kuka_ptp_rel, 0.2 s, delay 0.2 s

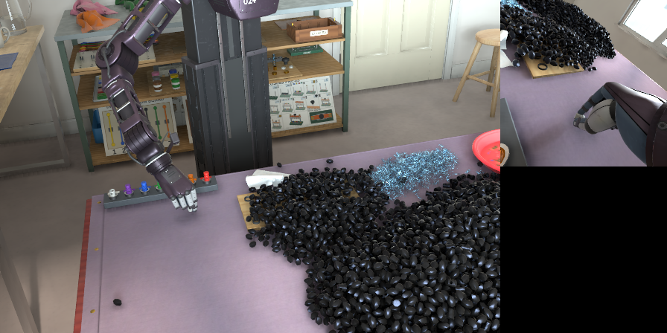R joints -11 52 -8 78 87 -35 -33, 377 -382 21, -3 21 -98, 99 16 0, 0, tips 13 30 105, 13 49 106, 6 37 61, -9 34 54, -18 33 49. Torso joints 724. Base. Camera 1402 -781 733, -76 42 -49, 52 85 -7

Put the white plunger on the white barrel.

PTP_REL {A1 -1.02, A2 0.30, A3 -0.24, A4 1.70, A5 -6.48, A6 1.83, A7 9.97}
GRIP(0.0)
SET_torso({t1 -1.5})
